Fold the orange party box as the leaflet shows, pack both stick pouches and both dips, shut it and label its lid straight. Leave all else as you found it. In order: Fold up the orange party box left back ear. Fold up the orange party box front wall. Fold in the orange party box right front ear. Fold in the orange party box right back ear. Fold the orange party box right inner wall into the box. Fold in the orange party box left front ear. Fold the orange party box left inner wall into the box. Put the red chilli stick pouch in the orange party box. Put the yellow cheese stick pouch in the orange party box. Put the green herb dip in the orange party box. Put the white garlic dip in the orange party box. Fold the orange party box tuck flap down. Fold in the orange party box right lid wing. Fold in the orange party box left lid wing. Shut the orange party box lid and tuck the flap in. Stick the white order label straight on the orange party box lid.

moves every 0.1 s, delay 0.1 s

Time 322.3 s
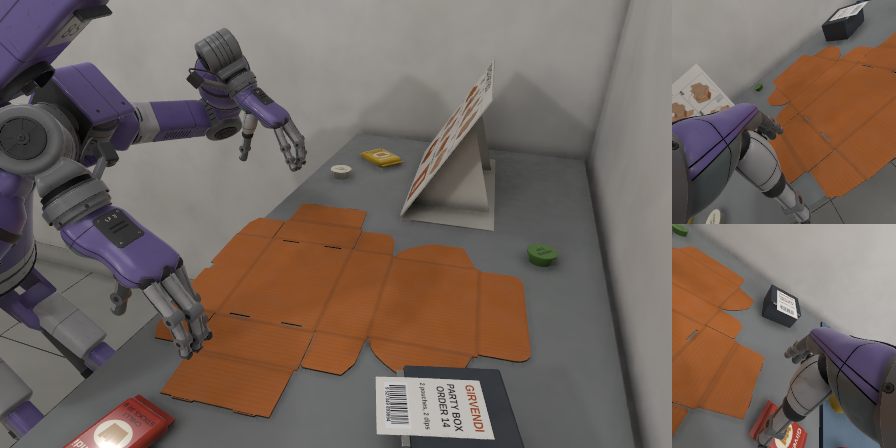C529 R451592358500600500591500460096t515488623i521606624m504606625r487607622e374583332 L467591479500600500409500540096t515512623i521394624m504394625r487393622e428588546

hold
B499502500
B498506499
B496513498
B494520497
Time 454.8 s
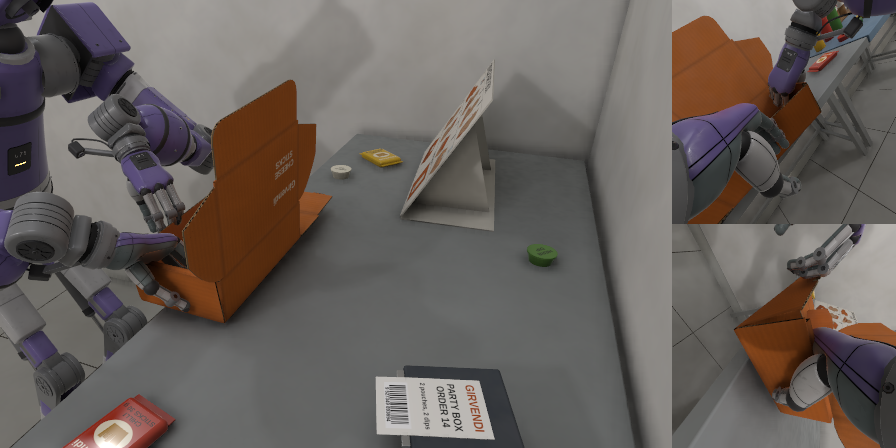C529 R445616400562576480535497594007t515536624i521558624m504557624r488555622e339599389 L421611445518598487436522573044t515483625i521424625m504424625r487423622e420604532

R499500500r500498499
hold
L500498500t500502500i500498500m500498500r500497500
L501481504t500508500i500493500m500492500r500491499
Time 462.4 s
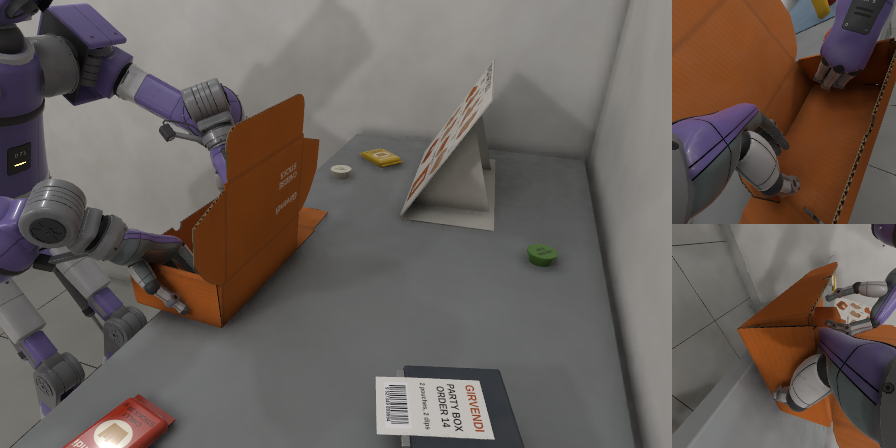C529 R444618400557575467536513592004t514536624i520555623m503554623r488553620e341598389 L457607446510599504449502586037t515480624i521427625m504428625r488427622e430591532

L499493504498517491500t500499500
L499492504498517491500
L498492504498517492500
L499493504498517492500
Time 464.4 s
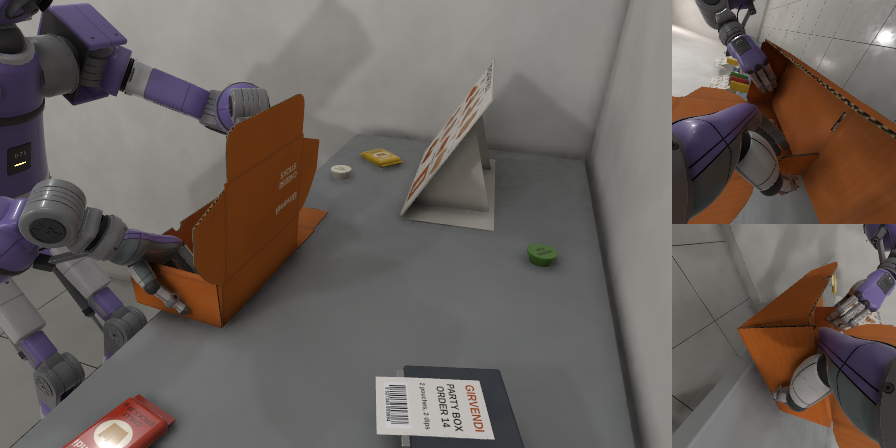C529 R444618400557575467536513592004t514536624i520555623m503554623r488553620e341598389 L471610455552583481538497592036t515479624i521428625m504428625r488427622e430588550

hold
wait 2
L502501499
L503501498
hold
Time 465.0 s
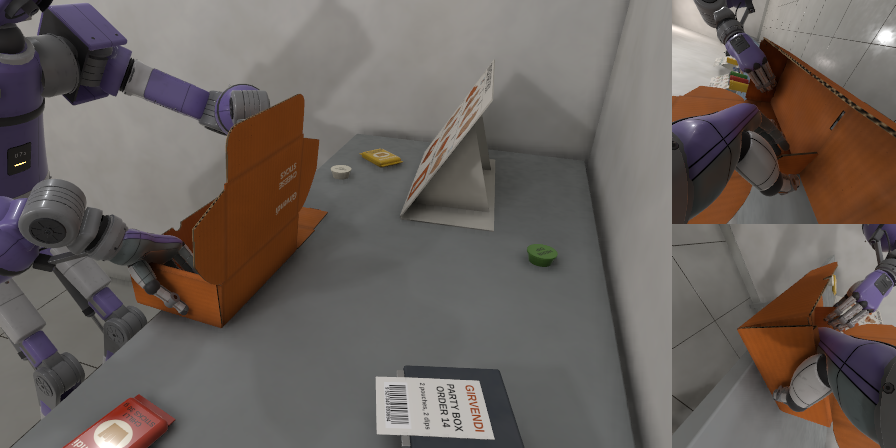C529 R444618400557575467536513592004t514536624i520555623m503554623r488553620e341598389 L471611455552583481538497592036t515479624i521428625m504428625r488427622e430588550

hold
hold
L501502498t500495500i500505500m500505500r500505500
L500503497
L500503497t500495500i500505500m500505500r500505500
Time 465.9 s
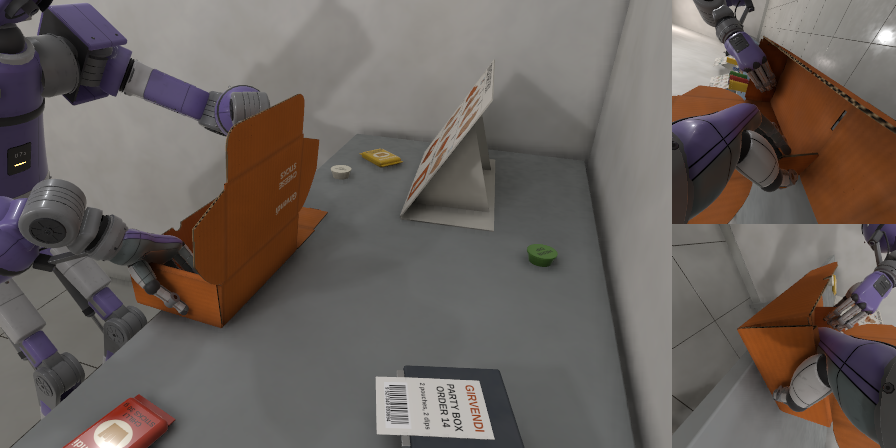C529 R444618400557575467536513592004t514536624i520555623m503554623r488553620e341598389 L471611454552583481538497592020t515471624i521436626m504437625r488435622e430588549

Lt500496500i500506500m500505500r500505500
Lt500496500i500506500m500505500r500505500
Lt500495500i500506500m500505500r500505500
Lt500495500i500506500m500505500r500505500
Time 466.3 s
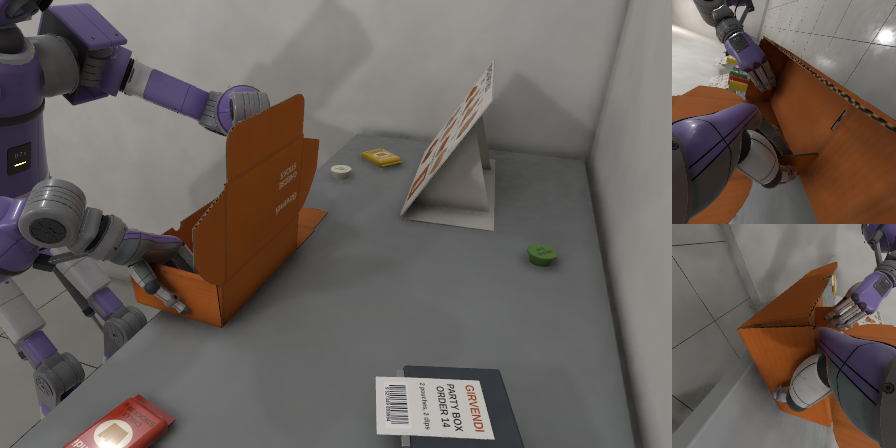C529 R444618400557575467536513593004t514536624i520555623m503554623r488553620e341598389 L471611454552583481538497592009t515467624i521443626m504442625r488441622e430588549

Lt500495500i500506500m500505500r500505500
Lt500495500m500505500r500505500
Lt500493498i500506498m500502499r500506500
Lt502476490i499513494m500506496r501504498
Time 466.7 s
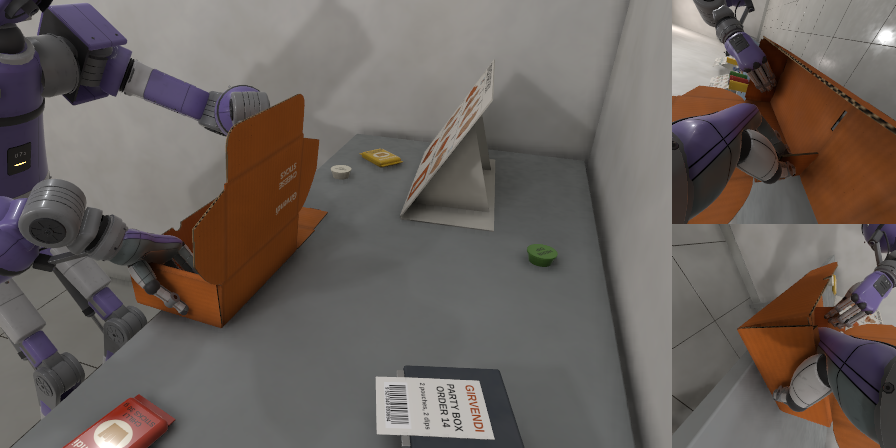C529 R444618400557575467536513592004t514536624i520555623m503554623r488553620e341598389 L471611454552583481538497592001t515464625i521449626m504447626r487446622e430588549

Lt505461478i498520489m500510493r501507497
Lt507457474i498521488m501511494r501508496
Lt507456474i498523487m501512494r501506497
L502504500t506458475i497525486r501507497
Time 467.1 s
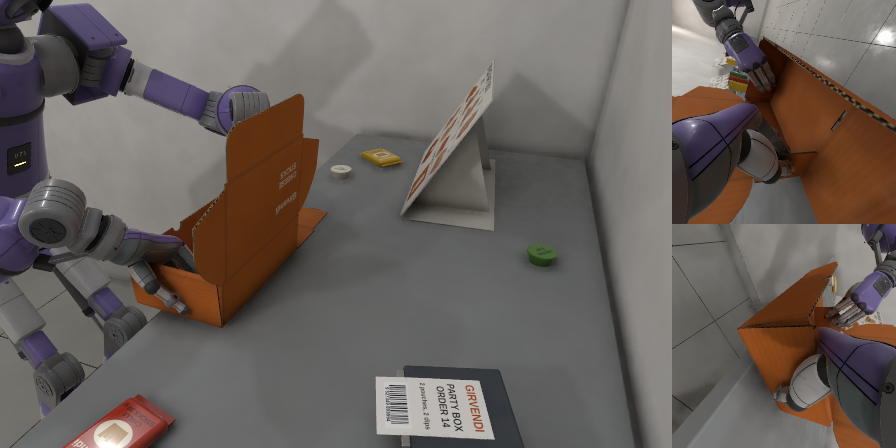C529 R444618400557575467536513593004t514536624i520555623m503554623r488553620e341598389 L471611454552583481539497592000t516461624i521450625m505448625r487447622e430588549

L501508500t506459475i497526486
L501512500
L501513500
L502514501
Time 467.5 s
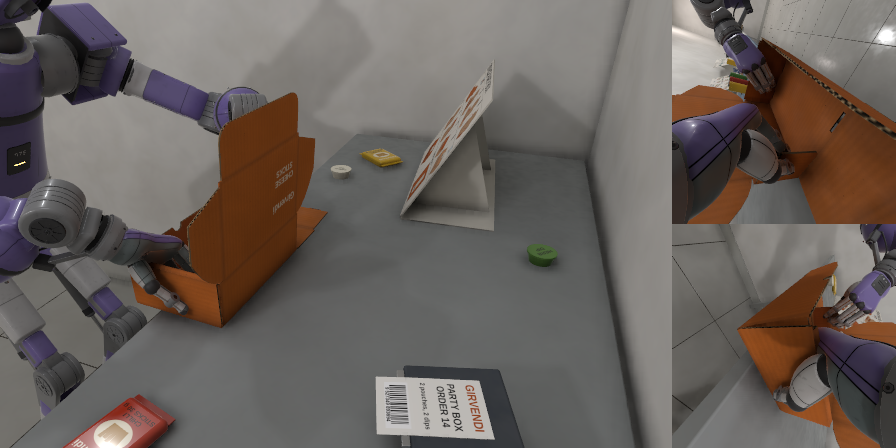C529 R444618400557575467536513593004t514536624i520555623m503554623r488553620e341598389 L470612454553583480539498592000t515461624i521450625m504449625r487448621e429589549

L503514501
L503514501
L503514500
hold
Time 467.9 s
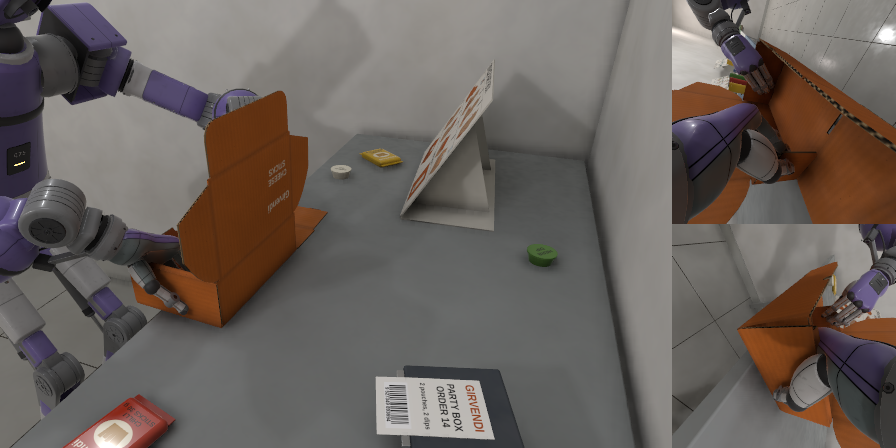C529 R444618400557575467536513593004t514536624i520555623m503554623r488553620e341598389 L469613454553582479539498592000t515461624i521450625m504449624r487449621e429590550

L504513501
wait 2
L503506500501500501500t505464480i497523488m501510495r501505498
L503509501502499501500t502484494i499510496m501504498r500502499
L502509501502499501500t500501500i500499500m501500500r500499500
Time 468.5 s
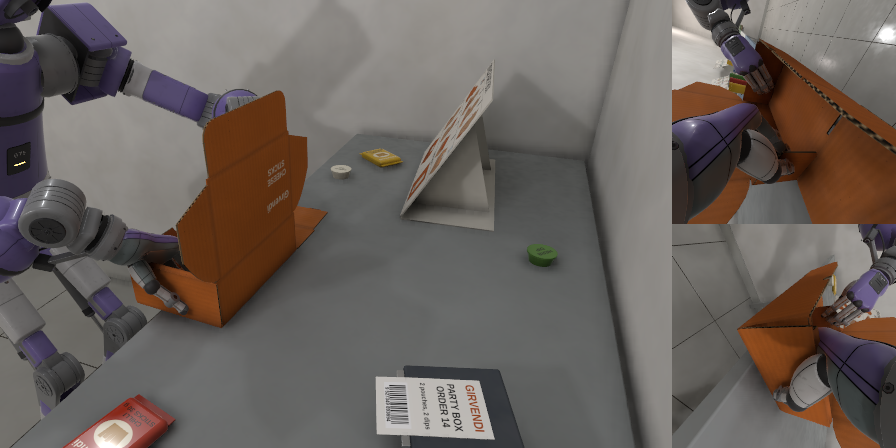C529 R444618400557575467536513593004t514536624i520555623m503554623r488553620e341598389 L469613454554582479539497592000t515461624i521450626m504449624r487449621e429590550

L501507501503499500500t500501500m500499500
L495497502t500501500i500498500m499498500r500498500
L488484503t501501500i500497500m499498500r500498500
L484477504499499502500t501503500i500495500m500495500r500495500
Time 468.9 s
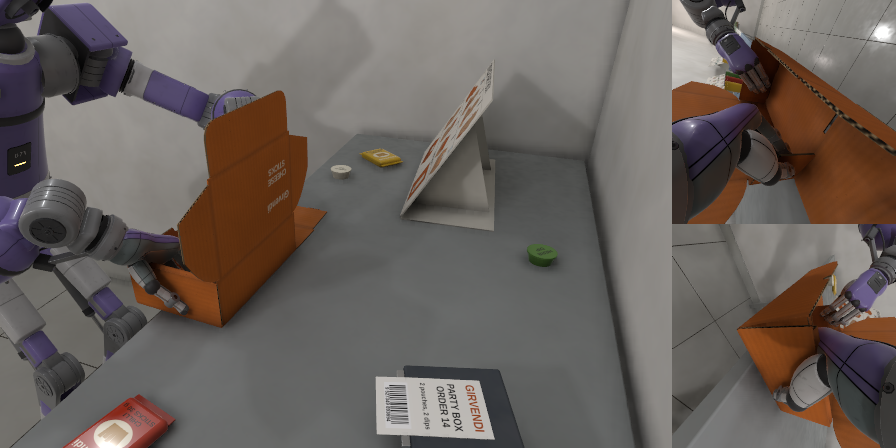C529 R444618400557575467536513593004t514536624i520555623m503554623r488553620e341598389 L467612455554582482538495592002t514464625i521448626m503447624r487447621e429589551

L483477503498498505500t501509500i500486500m500490501r500491500
L484482499497494509500t500513500i500483500m500485501r500486500
L486487496495491513500t500517500i500481500m500484501r500482500
L487491494494490515500t500512500m501486500r501486500
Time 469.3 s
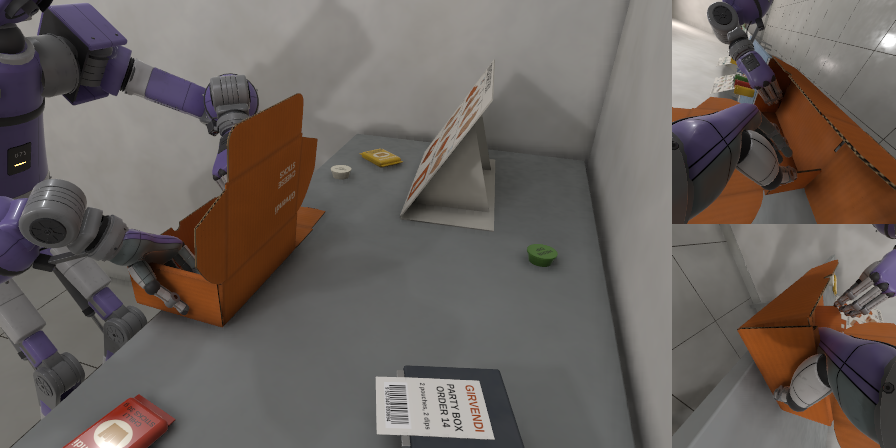C529 R444619400557575467536513592003t514537623i520555623m503554623r488553620e341598389 L461603456549585482534500594019t515472625i521436626m503438625r487438621e430587552

L487491494494490516500t500506500r501491500
L486492493494490516500
L486492493493490515500r500498500
L485493494493490514500
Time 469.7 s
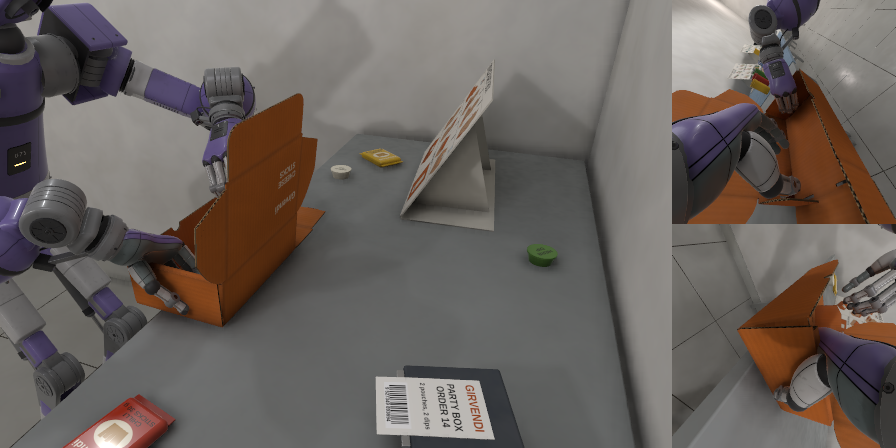C529 R444619400557575467536513592003t514537623i520555623m503554623r488553620e341598389 L453599453530593480516516597044t515483625i521424626m504424625r488424621e429589551

L483494493491489513500
L478498489489489509500
L473502486487489505500
L469505484485489502500
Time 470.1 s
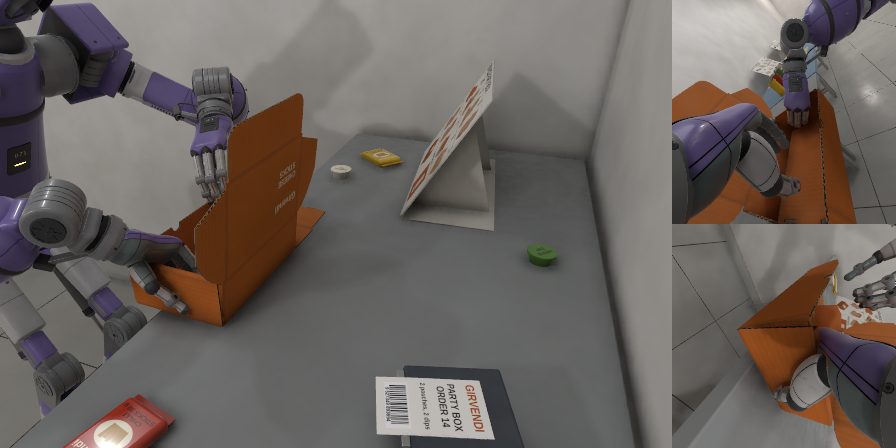C529 R444619400557575467536513592003t514537623i520555623m503554623r488553620e341598389 L445597451519594472499529596044t515483625i521424626m504424625r488423621e427593551

L468506484484489500500
L468507484484489500500
L467507484484488500500
L468507484484488499500
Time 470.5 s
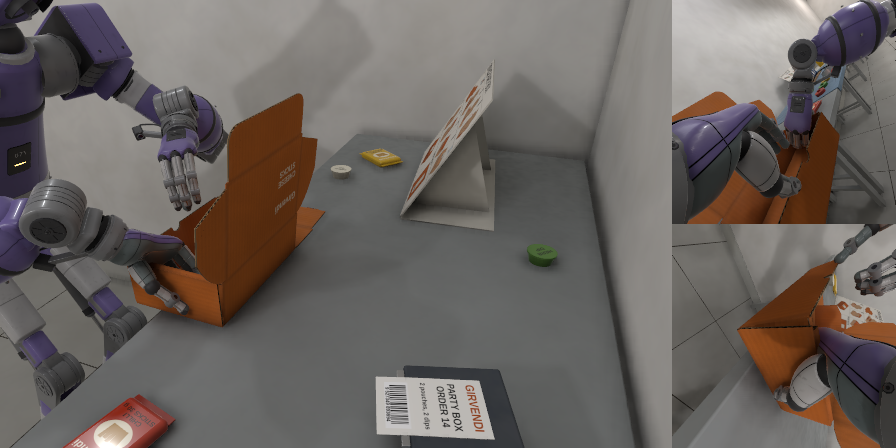C529 R444619400557575467536513592003t514537623i520555623m503554623r488553620e341598389 L430599443525584453481552583044t515483625i521424626m504424625r488423621e411612548

L469507483485489499500
L468511480485489499500
L469517478487490499500
L476529474492493499500
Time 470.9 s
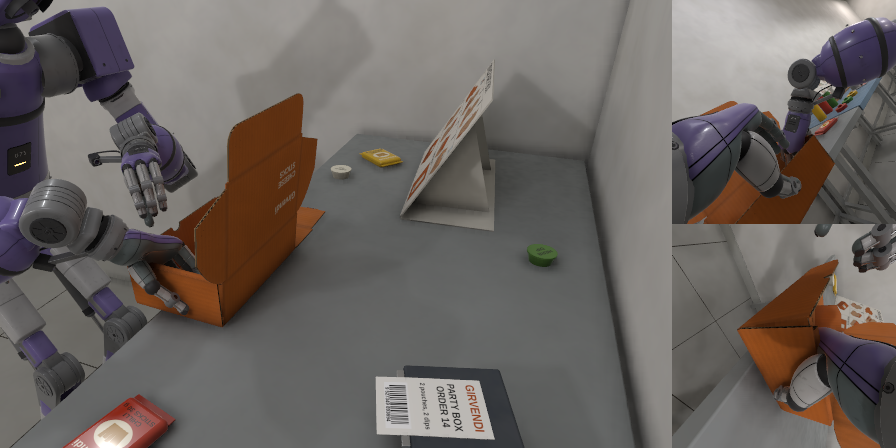C529 R444619400557575467536513592003t514537623i520555623m503554623r488553620e341598389 L416602435534572439469569565044t515483625i521424626m504424625r488423621e385627541

L485537471
L497534472499500500500
L507524478
L511513485500500500500
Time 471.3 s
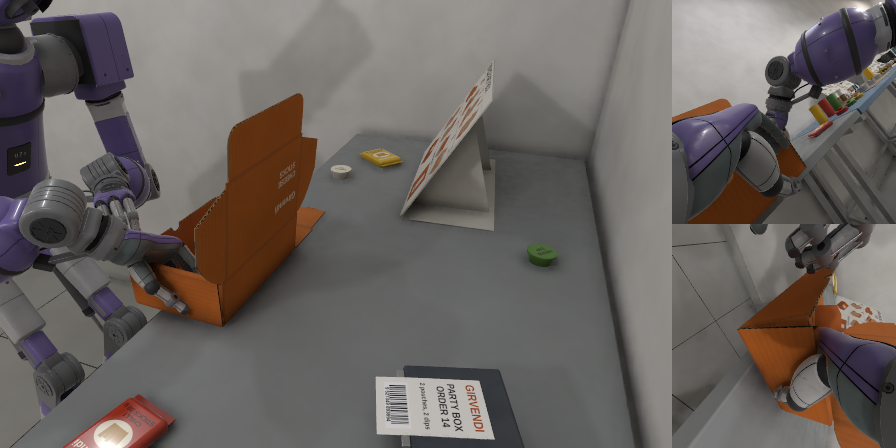C529 R444619400557575467536513592003t514537623i520555623m503554623r488553620e341598389 L411613425537569437467573560044t515483625i521424626m504424625r488423621e374630536

L511504492
L510500496
L510499496
L512500495
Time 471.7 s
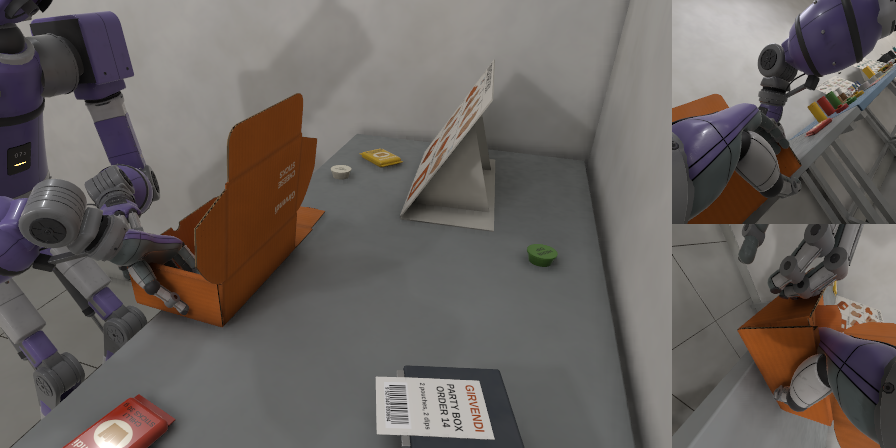C529 R444619400557575467536513592003t514537623i520555624m503554623r488553620e341598389 L414616421537568437468573560044t515483625i521424626m504424625r489426621e376630534

L511499496
Lr498495502
L507502498r498492502
Lr497490502
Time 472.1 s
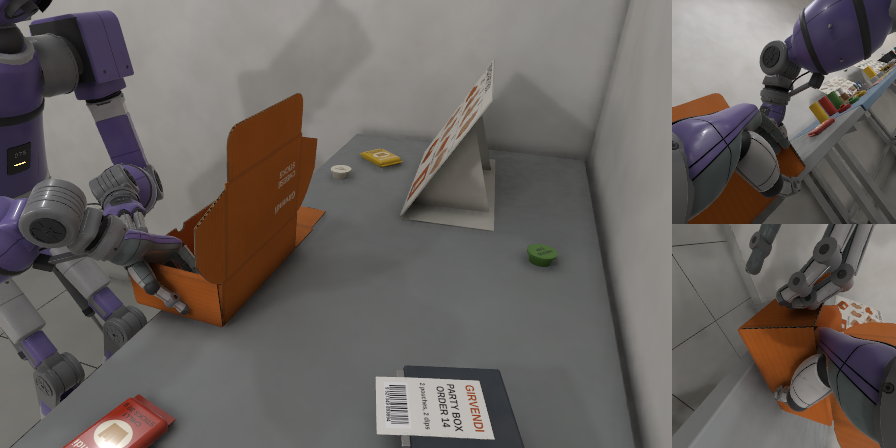C529 R444619400557575467536513592003t514537623i520555624m503554623r488553620e341598389 L416615420537568437468573560044t515483625i521424626m504424625r489430620e378629532

Lr497488502
Lr496487502
Lr496486502
Lr495485502
L502503500r495484502
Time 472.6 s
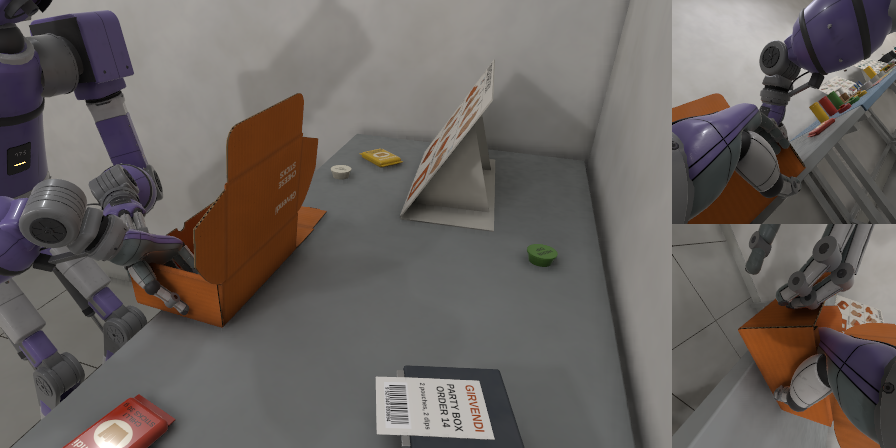C529 R444619400557575467536513592003t514537623i520555624m503554623r488553620e341598389 L416615420538568437468574560044t515483625i521424626m504424625r489429620e378629532

L498503501501499501500r495483502e498501502
L494502502r496484502
L491500504500499501500
L488494511
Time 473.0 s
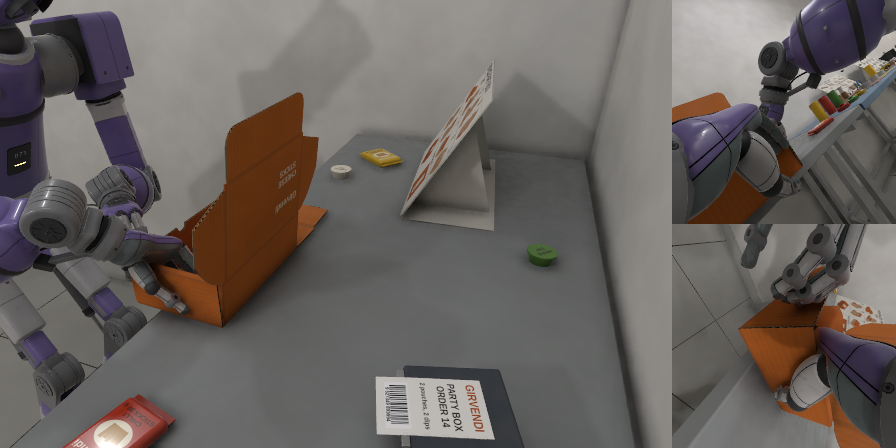C529 R444619400557575467536513592003t514537623i520555624m503554623r488553620e341598389 L415616420538568438467573560044t515483625i521424626m504424625r485419622e376630533

L488488516r499498500
L493490512r503509499
Lr504511499
L500501499r503510499
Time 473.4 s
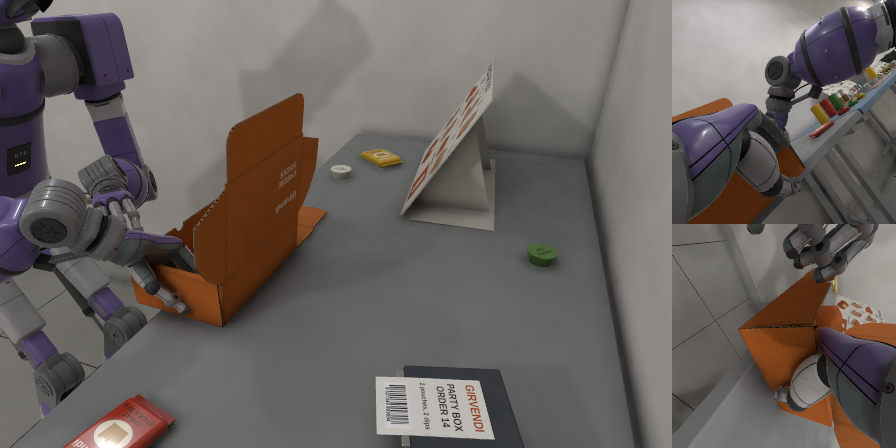C529 R444619400557575467536513592003t514537623i520555624m503554623r488553620e341598389 L410612426538568438466573559044t515483625i521424626m504424625r485416622e373630536

hold
hold
hold
L509483506506504503500t500495500i500506500m500505500r500505500
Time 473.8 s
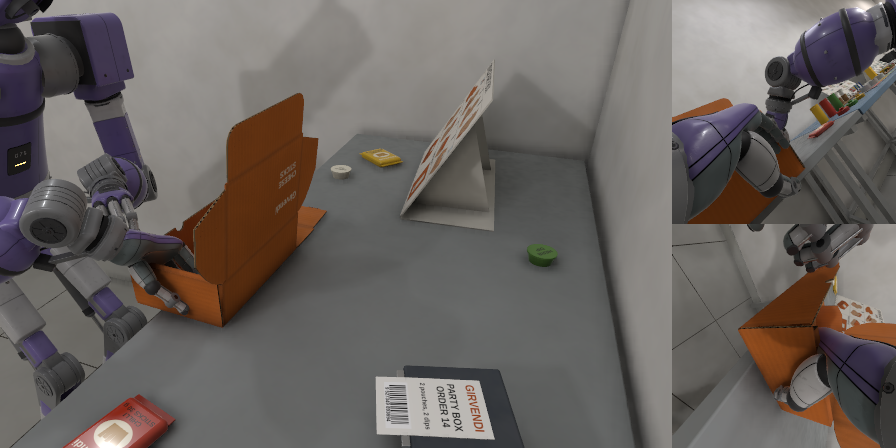C529 R444619400557575467536513592003t514537623i520555624m503554623r488553620e341598389 L410612426538568438466573559044t515483625i521424626m504424625r487423622e373630536

L517465512511508505500
L520458514513511506500t500495500i500506500r500505500
L520460512513512506500t500495500i500506500m500505500r500505500
L523470505512514504500t500495500i500506500m500505500r500505500
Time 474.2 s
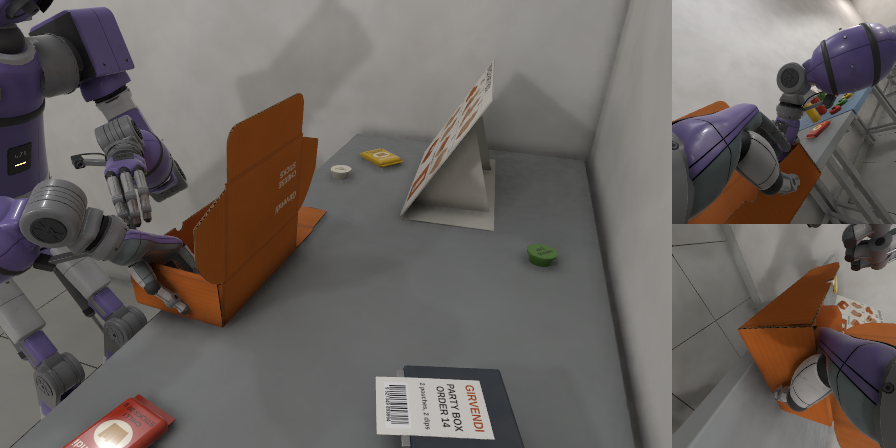C529 R444619400557575467536513592003t514537623i520555624m503554623r488553620e341598389 L416597431524581446471559575032t515477625i521431626m504429625r487429622e399621533

L528479496511515502500t500495500i500506500r500505500
L531489488509516501500t500495500i500506500m500505500r500505500
L533495483508517500500t500495500i500506500m500505500r500505500
L535497481507517500500t500495500i500506500m500505500r500505500
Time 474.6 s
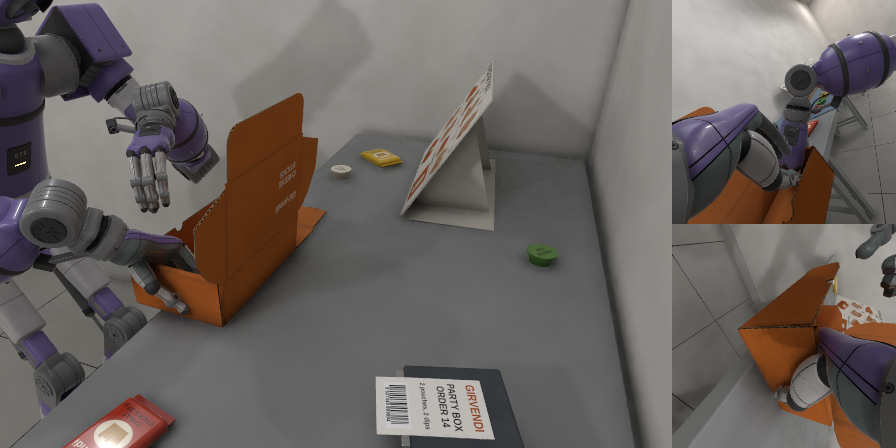C529 R444619400557575467536513592003t514537623i520555624m503554623r488553620e341598389 L428591428512588454489547588019t515471625i521438626m504436625r487435622e418606529

L534498480506517500500t500495500i500507500m500505500r500506500
L533498480506517499500t500494500i500507500m500505500r500506500
L533499477507517499500t500494499i500507499m500505500r500506500
L528503469507515499500t500494499i500505499m500505500r500506500
